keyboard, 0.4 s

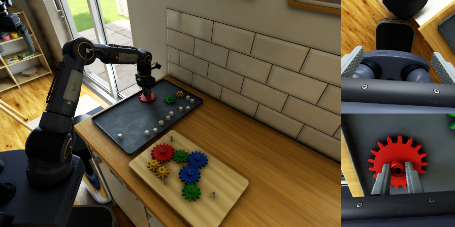R -141 688 912, 0 100 0, 71 0 -70, 23. L -600 341 755, 0 100 0, 100 0 1, 110. Base. Camera 1627, -1 67 74, 100 2 0

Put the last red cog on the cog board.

R> r11 x23
